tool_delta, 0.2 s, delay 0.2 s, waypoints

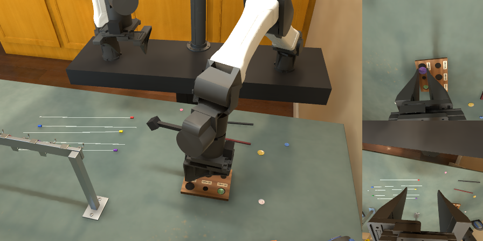R -156 432 771, 1 100 -6, 99 -2 -17, 75. L -9 591 456, -7 99 -12, 27 13 95, 19. Camera 1436, -3 67 74, 100 5 0

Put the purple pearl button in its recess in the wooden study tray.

R500500500499500500500 L500499514500500500498
